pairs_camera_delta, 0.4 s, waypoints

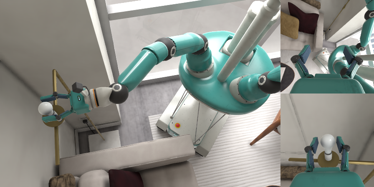R -299 50 712, -97 22 -14, -26 -89 39, 56. L 521 136 733, -79 14 59, -16 -99 3, 96. Camera 2063, -1 -40 -91

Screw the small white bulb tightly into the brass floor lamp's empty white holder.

R: position x=-1 y=-2 z=-1 rotation rx=-0.4 ry=-10.5 rz=-24.5 | L: position x=+0 y=-1 z=+0
